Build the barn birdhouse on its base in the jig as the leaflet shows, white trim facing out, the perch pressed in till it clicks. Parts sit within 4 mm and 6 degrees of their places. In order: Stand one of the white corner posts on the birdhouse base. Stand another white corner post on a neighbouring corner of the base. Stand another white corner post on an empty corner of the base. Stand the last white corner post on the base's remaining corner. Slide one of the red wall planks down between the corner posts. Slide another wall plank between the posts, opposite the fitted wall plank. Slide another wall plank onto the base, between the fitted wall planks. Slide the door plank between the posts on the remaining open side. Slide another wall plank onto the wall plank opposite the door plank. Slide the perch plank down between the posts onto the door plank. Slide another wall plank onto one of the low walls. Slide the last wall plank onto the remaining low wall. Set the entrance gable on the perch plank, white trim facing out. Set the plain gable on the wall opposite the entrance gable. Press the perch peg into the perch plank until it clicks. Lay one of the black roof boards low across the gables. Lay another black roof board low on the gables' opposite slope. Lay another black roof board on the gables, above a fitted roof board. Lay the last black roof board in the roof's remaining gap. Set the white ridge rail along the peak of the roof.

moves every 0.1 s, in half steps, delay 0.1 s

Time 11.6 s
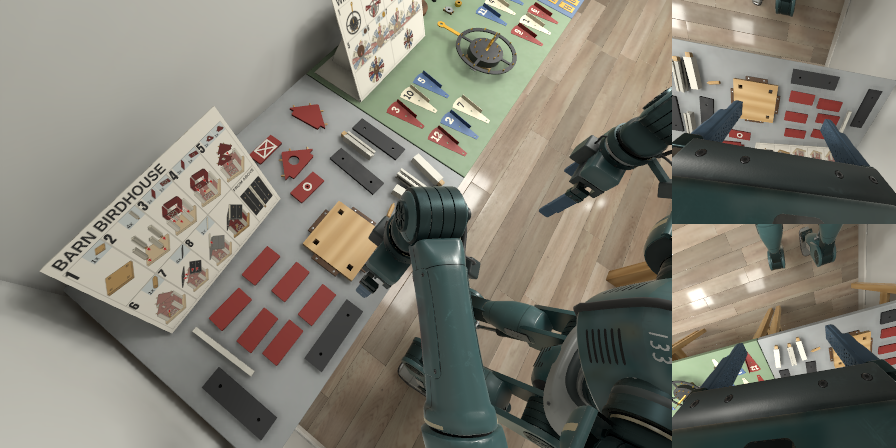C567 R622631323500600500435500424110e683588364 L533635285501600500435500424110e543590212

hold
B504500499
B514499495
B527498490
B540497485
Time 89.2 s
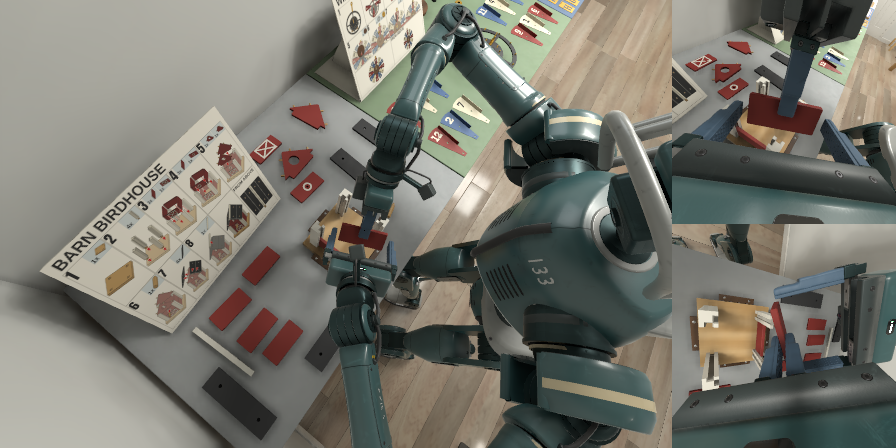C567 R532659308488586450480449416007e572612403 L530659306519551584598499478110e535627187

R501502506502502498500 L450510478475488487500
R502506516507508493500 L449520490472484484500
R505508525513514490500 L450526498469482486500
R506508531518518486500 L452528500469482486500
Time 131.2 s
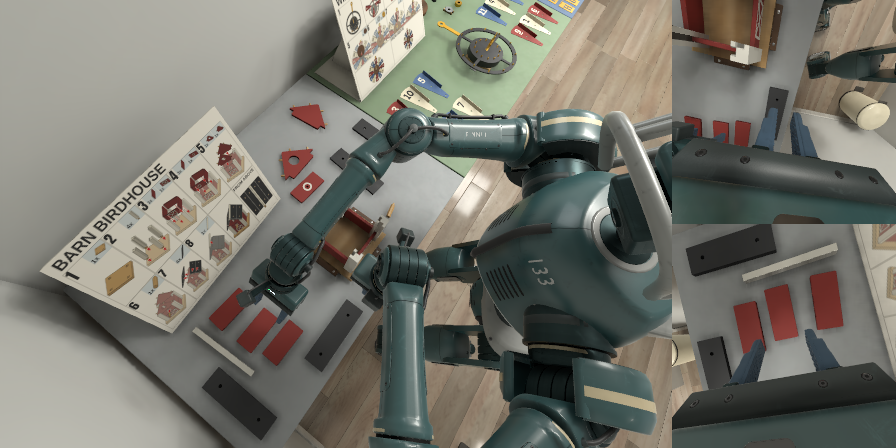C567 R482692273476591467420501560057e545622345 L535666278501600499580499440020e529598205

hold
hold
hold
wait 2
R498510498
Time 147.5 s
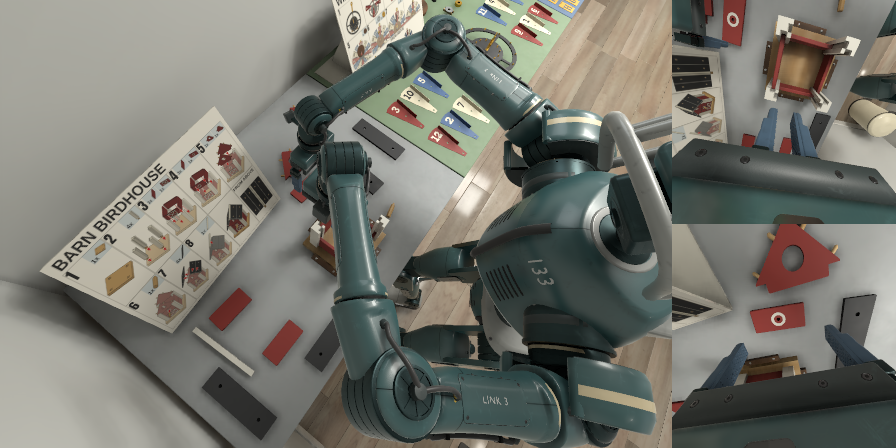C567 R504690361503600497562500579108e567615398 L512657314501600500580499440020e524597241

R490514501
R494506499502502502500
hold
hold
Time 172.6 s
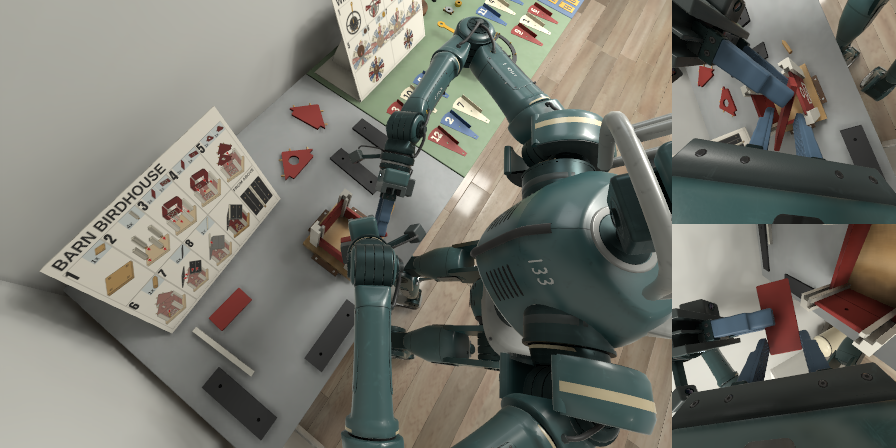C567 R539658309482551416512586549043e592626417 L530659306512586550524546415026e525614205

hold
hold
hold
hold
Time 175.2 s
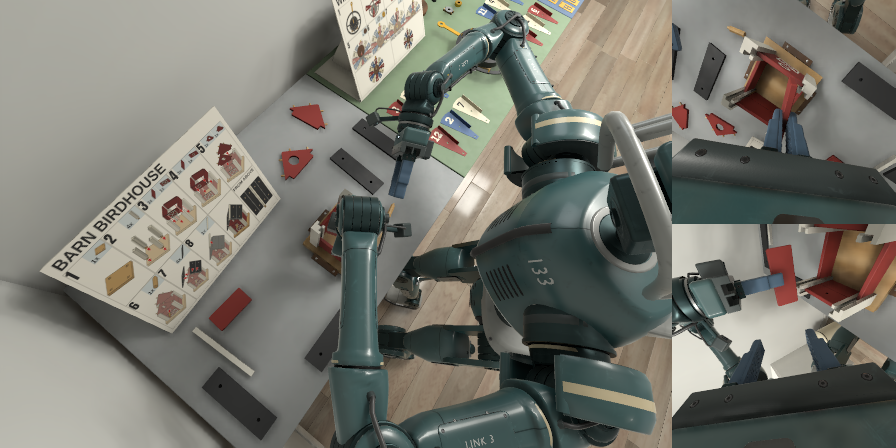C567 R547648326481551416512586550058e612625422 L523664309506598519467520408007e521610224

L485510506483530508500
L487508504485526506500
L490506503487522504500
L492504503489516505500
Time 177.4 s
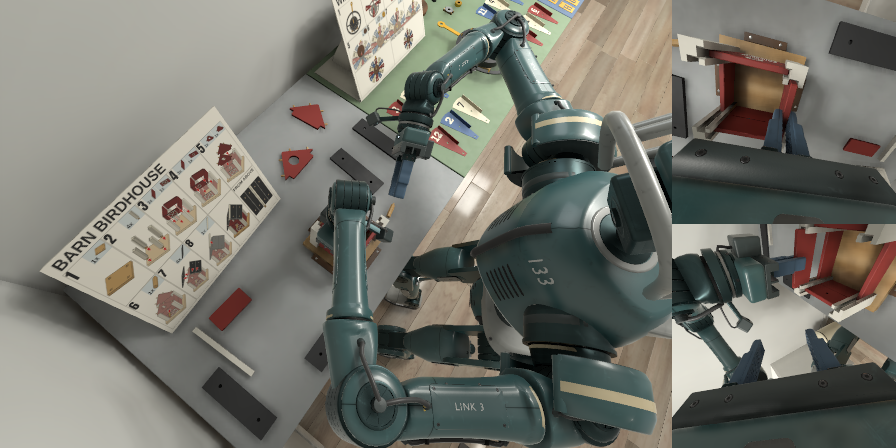C567 R547648326481551416512586550058e612625422 L518678310501600499439500421007e520612236

L500530500
L500520500
L500512500
hold
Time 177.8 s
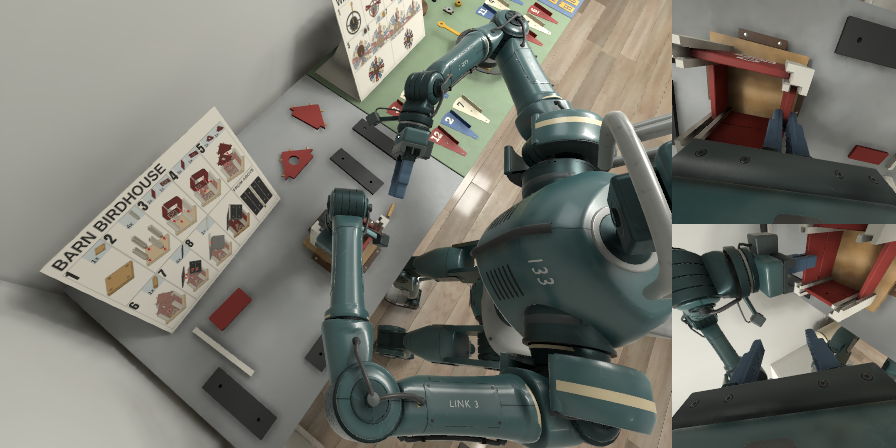C567 R547648326481551416512586550058e612625422 L518684310501600499439500421007e519616237

L500502500
hold
hold
L500502500500500500513
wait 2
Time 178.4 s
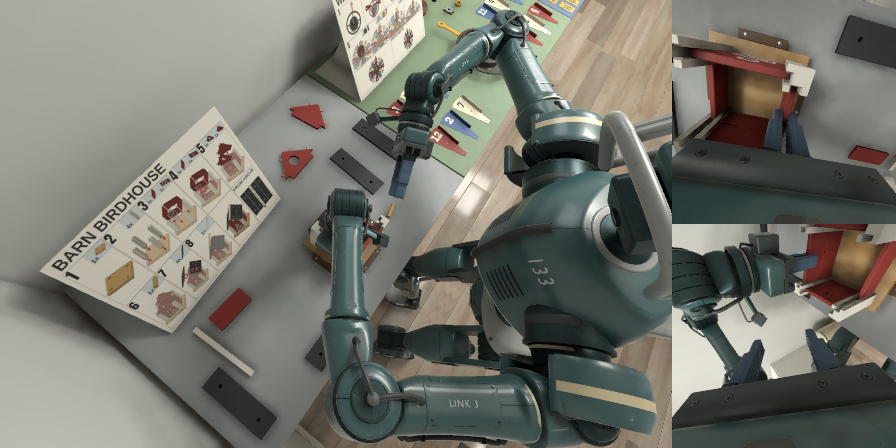C567 R547648326481551416512586550058e612625422 L518685310501600499439500421011e519616237

hold
L500494500
L500486500
L500476500
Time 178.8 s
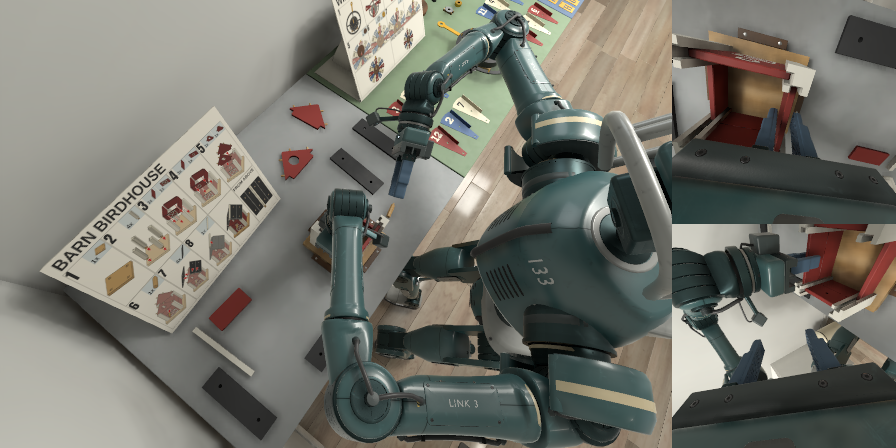C567 R547648326481551416512586550058e612625422 L518684310501600499439500421020e519616237

L500468500
L500468500
L500474500
L500480500
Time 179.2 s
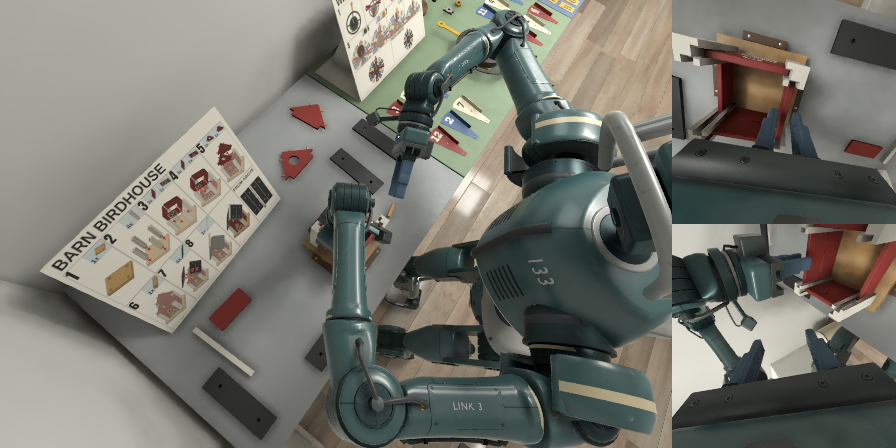C567 R547648326481551416512586550058e612625422 L518678310501600500439500421020e520613236

L500488500
L500494500
hold
hold
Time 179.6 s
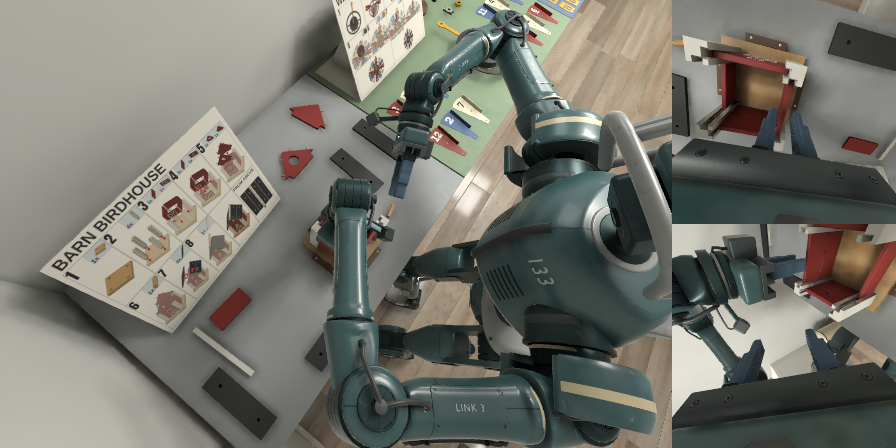C567 R547648326481551416512586550058e612625422 L518675310501600500439500421020e520612236

hold
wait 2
L482492484503500504540
L460484467507502507540
L437484452511504511540
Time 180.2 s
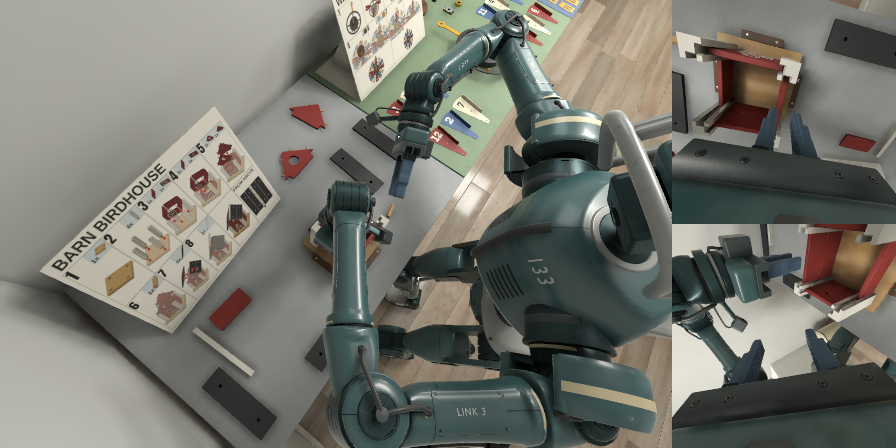C567 R547648326481551416512586550058e612625422 L515674308499600501439500421024e520612234

L420492444512504514540
L412506443514502514540
L412516445514502514540
L412524447514502516540e514516439
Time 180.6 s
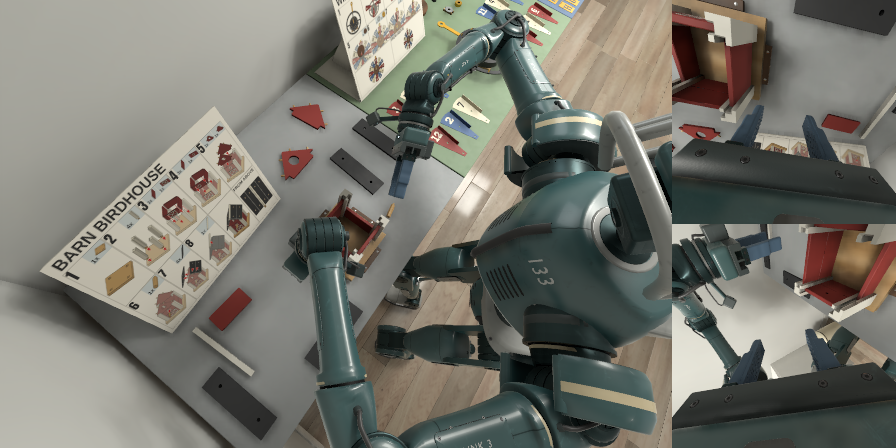C567 R547648326481551416512586550058e612625422 L498674295489599511437502422060e521613219

L411528451512502518540
L413530453512502518534
L415536453512504518500
L415540451514502520500
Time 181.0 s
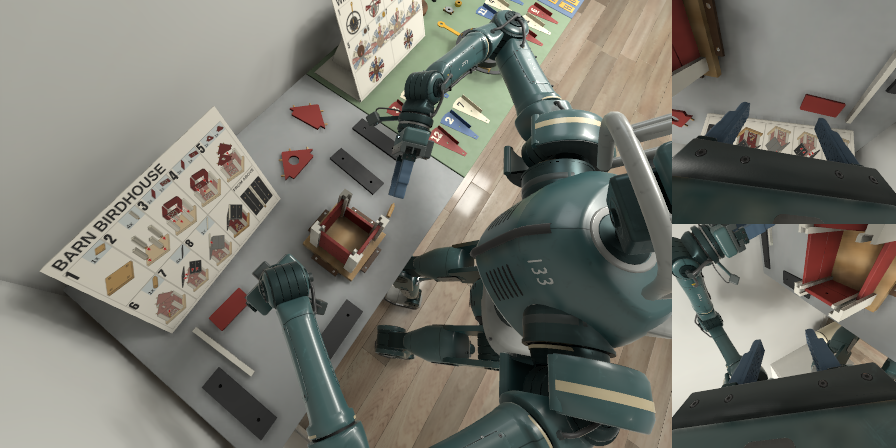C567 R547648326481551416512586550058e612625422 L479680284477595521435502424096e524618207

L421544454514500520500
L435540460512500516500
L451534470510500513500
L470522482507500509500
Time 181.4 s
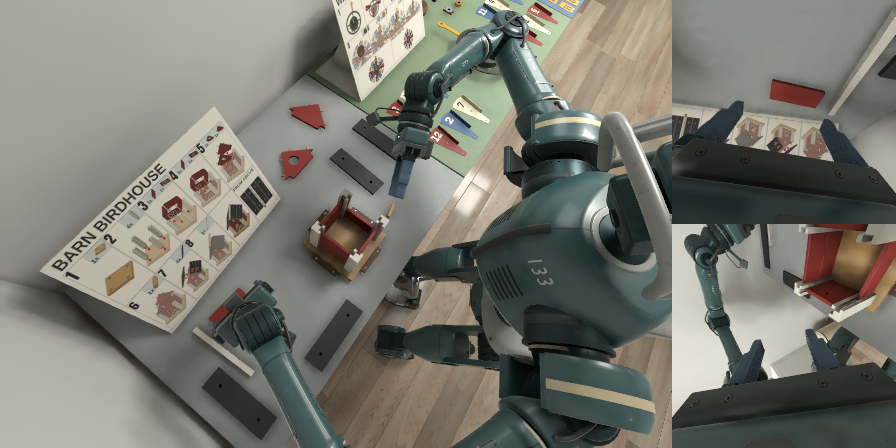C567 R547648326481551416512586550058e612625422 L463689274466589530434500425108e526625201

L483514488503498504500
hold
hold
hold
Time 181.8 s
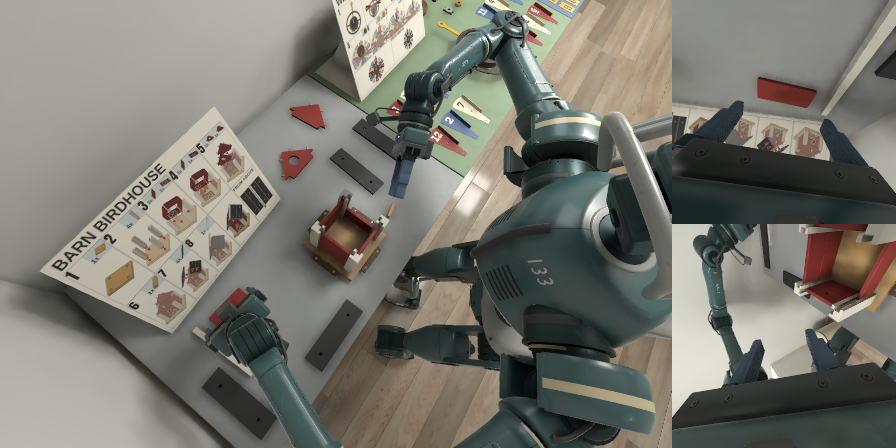C567 R547648326481551416512586550058e612625422 L460692272463587532435500424108e527628199

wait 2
L498512504
L495524505
L493538505
L491544507
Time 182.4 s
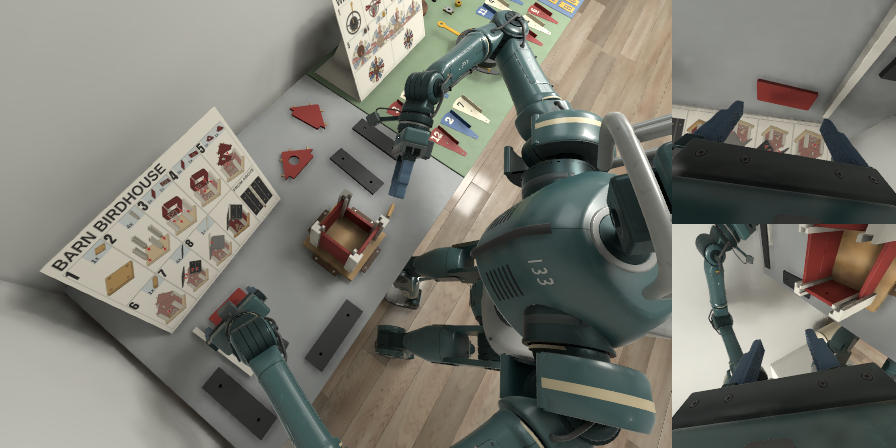C567 R547648326481551416512586550058e612625422 L460695273463587532435500424108e527629200

L493540507
L493530505
L496522503500500502500
L498514504
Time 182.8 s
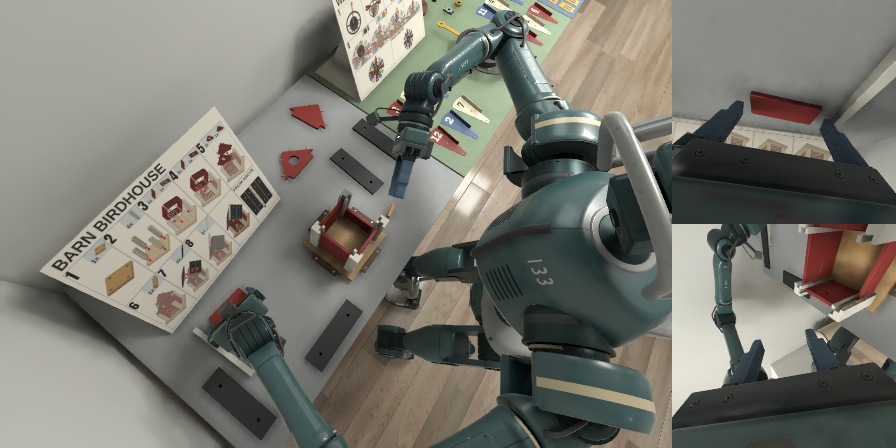C567 R547648326481551416512586550058e612625422 L458703274463587532435500424108e526633203

L500508502
L500504500
hold
L500500500500500500460
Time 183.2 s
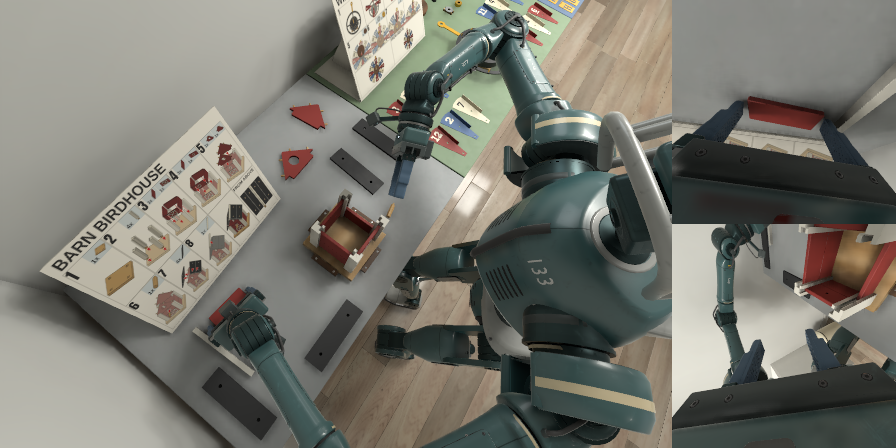C567 R547648326481551416512586550058e612625422 L458705275462587531435499424108e526634204

L500500500500500500460
L500500500500500500460
L500500500500500500460
L500500500500500500490
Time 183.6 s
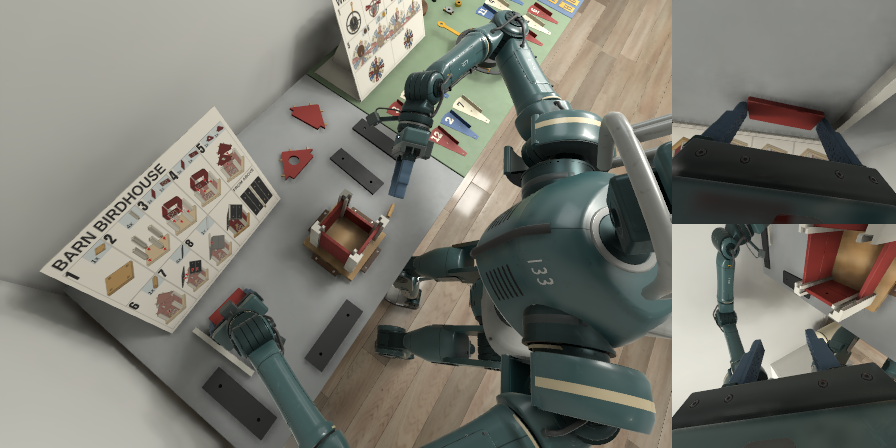C567 R547648326481551416512586550058e612625422 L458705275462587531435499424096e526634204

L500500500500500500490
L500500500500500500490
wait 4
R489504495502492498469 L500486500
R473508491502482498500 L502470500
R461512487502474500500 L509454505502504500500
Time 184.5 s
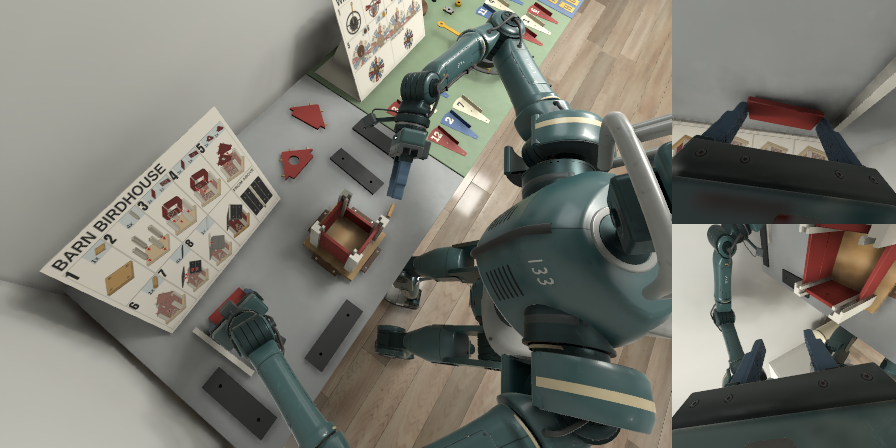C567 R545649325485552416510585551050e610625422 L458703275462587532435499424096e526634204

R456516484502470500500 L523442511504508499500
R452516482500468500500 L552440523510516501500
R452516484498468500500 L578446536514524502500e519480460
R459512487496472500500 L590448541516526504500e521482460
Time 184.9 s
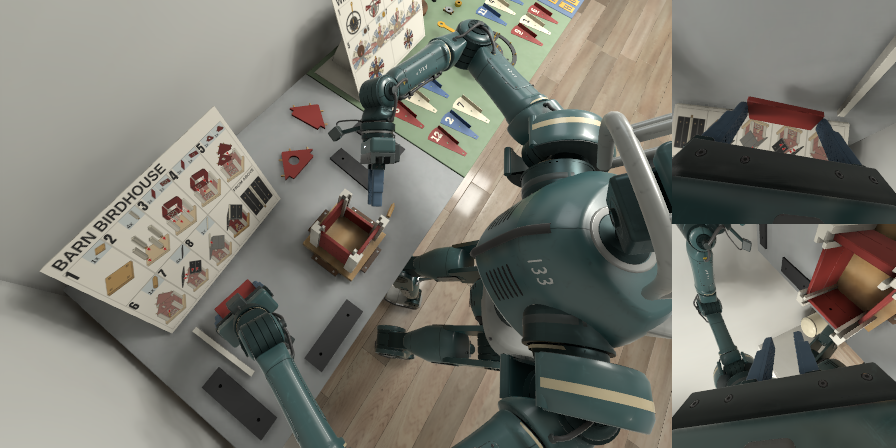C567 R535652322505552415498585552027e592628417 L466691278465585539428502430096e528629199

R469510490496480500500 L589446543518526504500e521488464
R481506494498488500500 L592446542519526506500e523490463
R489502495500492500500 L592446540519526506500
L592446540519524508500
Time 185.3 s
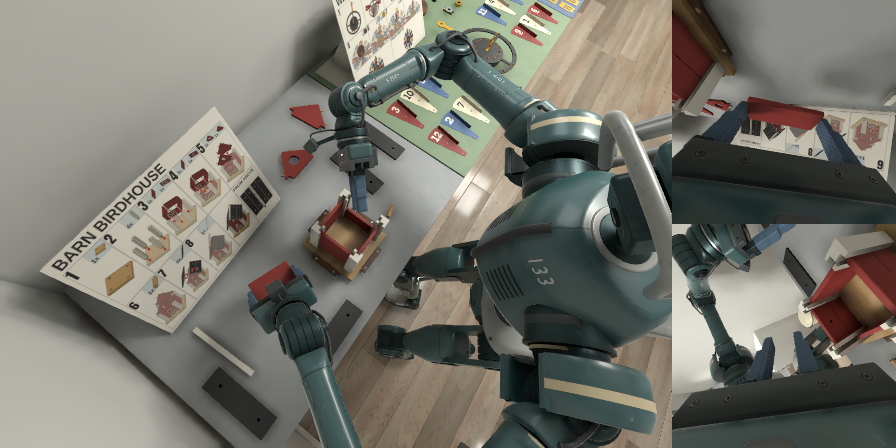C567 R529654320518550415492586550027e581631410 L486679288470577557416507446096e532626191

R498500500 L594448540521524509500
L596452540521524511500
L596456542521522513500
L596460542521520513500
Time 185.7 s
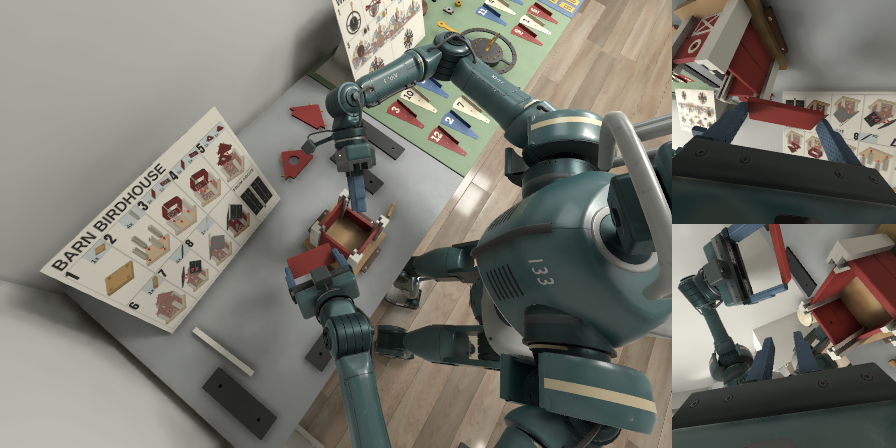C567 R529654319518550416491586550027e579631409 L506668297476565572407507463096e536626185

L596466542519520512500
L582476534515516512500
L565484524511512509500
L542490515507508505500
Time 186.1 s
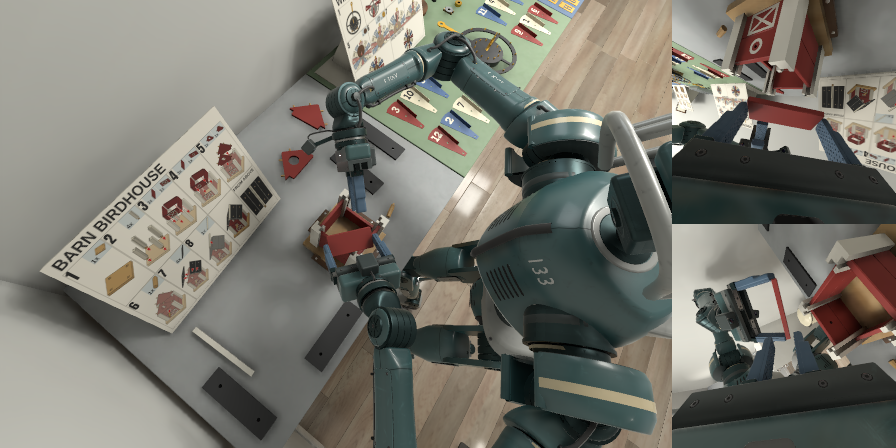C567 R529654320518550416491586550027e579631409 L525661305480553582403501476096e537629185

L525496509506504503500
L510498503
L502500500500502500500
L500500500
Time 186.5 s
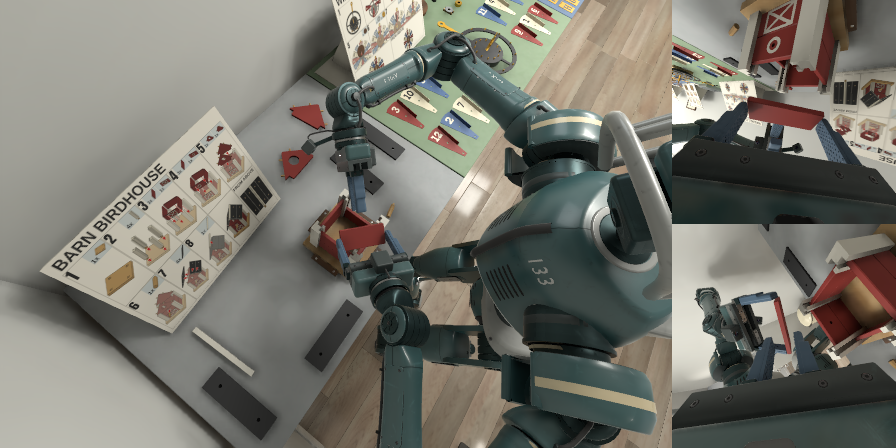C567 R529654319518550416491586550027e579631409 L530660307482550585402500479096e536631186

hold
hold
R504510484
R506518468
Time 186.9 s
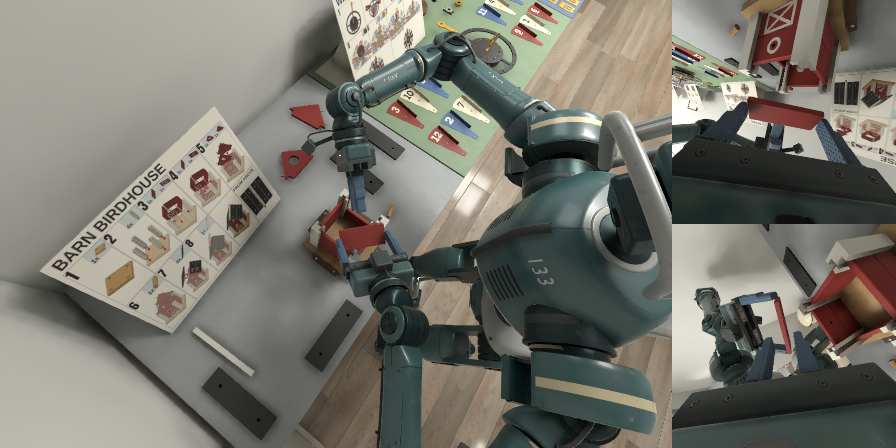C567 R529654319518550416491586550027e579631409 L530660307482550584402500479096e536631186

R509522463
R508522465
R506518470
R502512480
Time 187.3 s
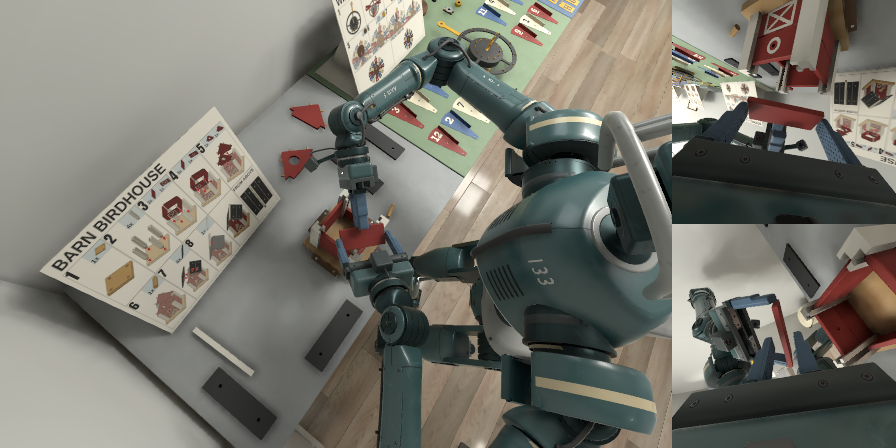C567 R531659311519550416491586550027e577633407 L530660307482551584402500479096e536631186

R501506488
R503502494
R502502498
hold
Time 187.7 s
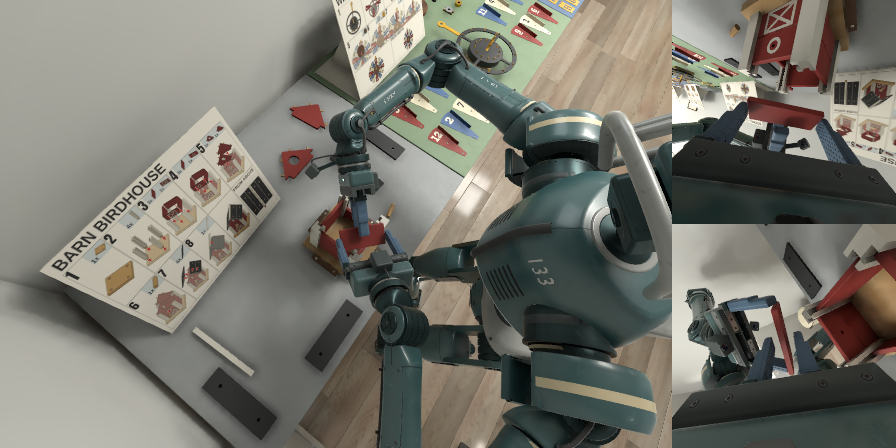C567 R531660309518550416491586550027e576634406 L530660307482551584402500479096e536631186

hold
R500500500500500500472
hold
hold
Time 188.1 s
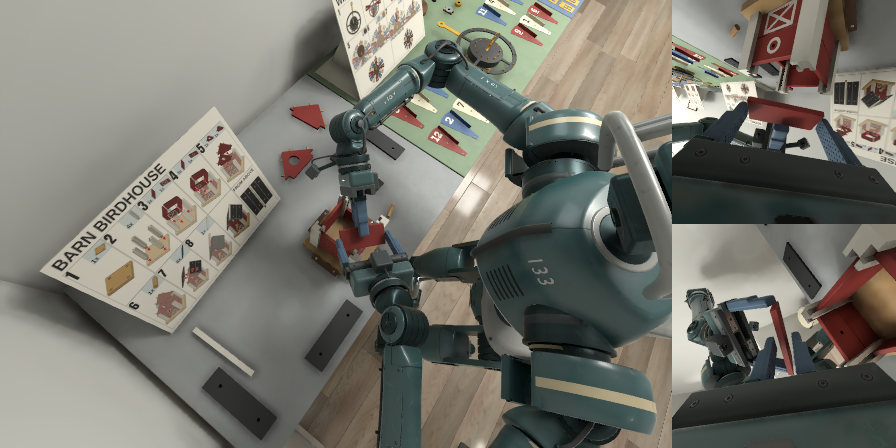C567 R531660309518550416491586550018e576634406 L530660307482551584402500479096e536631186

hold
hold
hold
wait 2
L500500500500500500515
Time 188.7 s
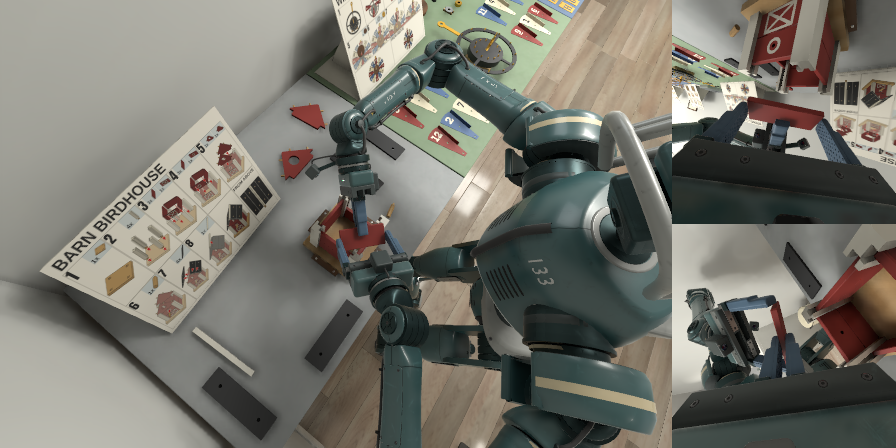C567 R531660309518550416491586550007e576634406 L530660307482551584402500479096e536631186

hold
hold
hold
L501496492
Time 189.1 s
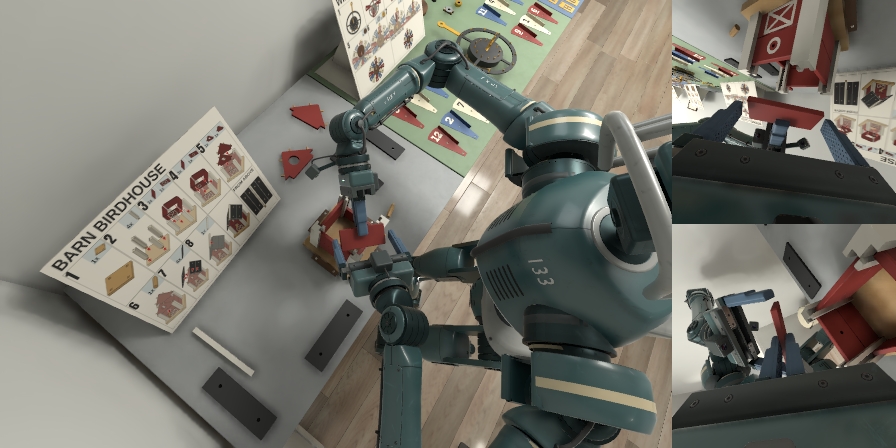C567 R531660309518550416491586550007e576634406 L530660307482551584402500479110e536631186

L505488478
L510466471494500499500e517462480
Re500500500 L516436470480500498500e505428491
R500500502504502499500 L523420479470500494500
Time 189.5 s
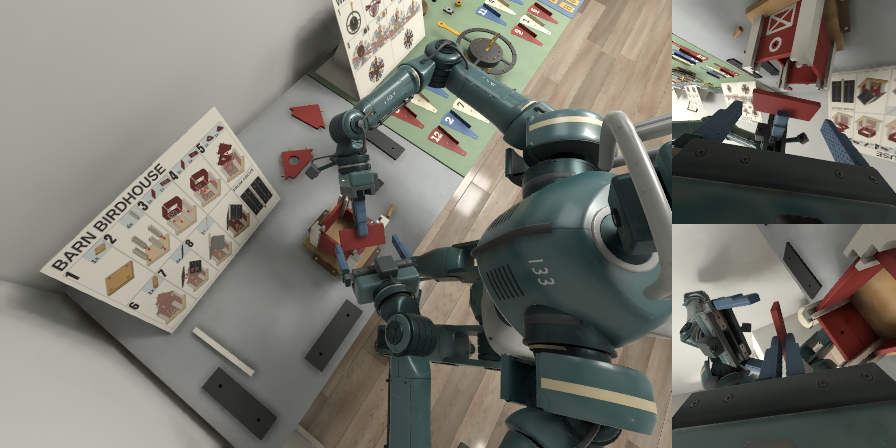C567 R531660309518550416491586550007e576633406 L532654302482554582402500479110e539627182

R501498506513506496500 L523418491467500492500
R503498508521510493500 L520426499467500492500
R504500513528512489500e496452501 L518438500472500495500
R504502517530514488500 L514456500480500496500
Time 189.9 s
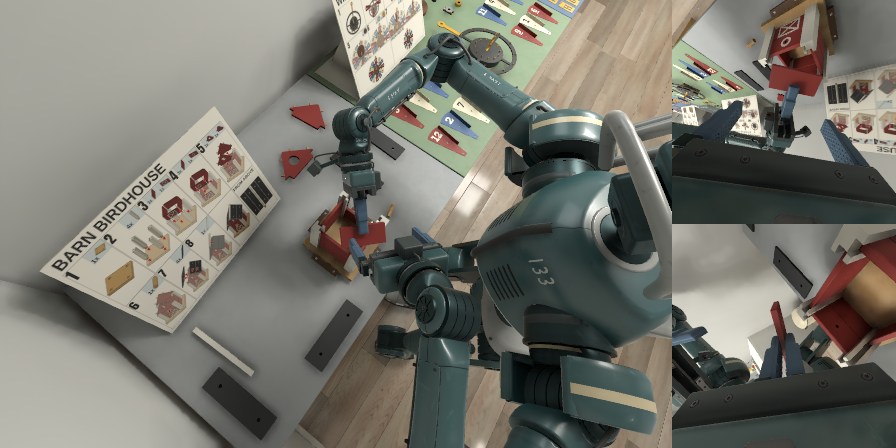C567 R532660310516559421498580559007e576630407 L536637300486572568402500479110e536609188

R506502517532516488500 L508472499488500497500
R506502517532518490500 L504486500494502499500
R504504519532518490500 L502496500
R504504519532518490500
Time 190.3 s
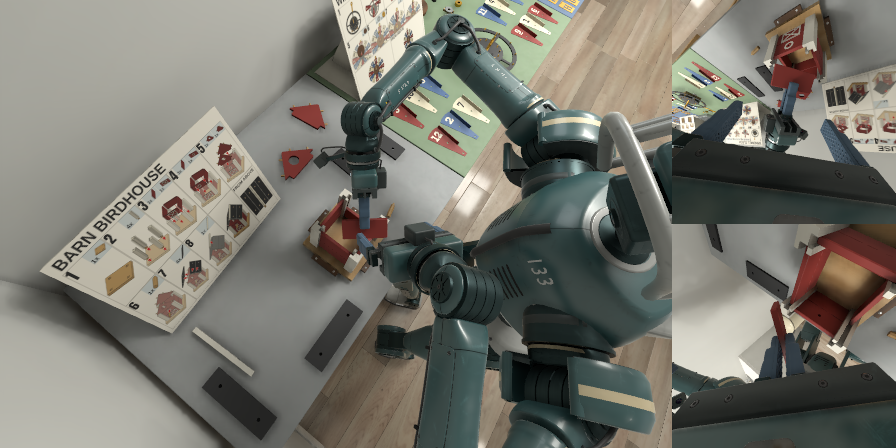C567 R533661314513575435513564576007e575619406 L538632300487578562402500479110e534603193

R504504519531518492500
R504502519531520494500
R504502519531520494500
R504502519531520494500
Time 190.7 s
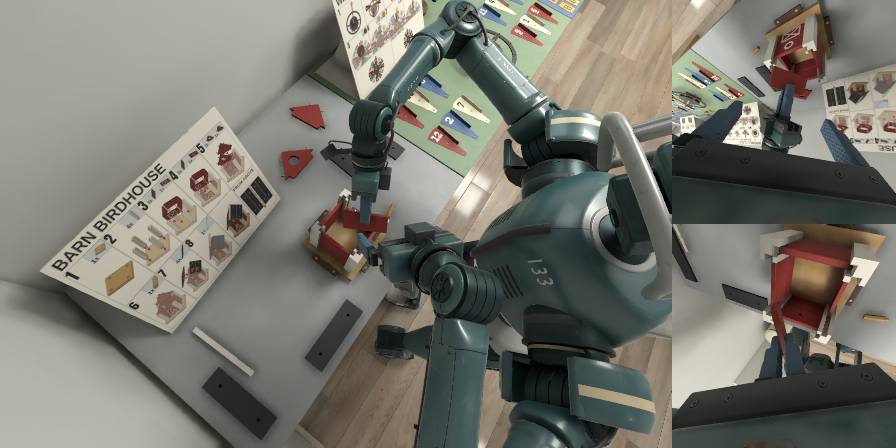C567 R533661319510588453528543586007e574611404 L538632300487578562402500479110e534603193

R504502519531520496500
R505502521531522498500
R505504523530522500500
R507508527530522502500
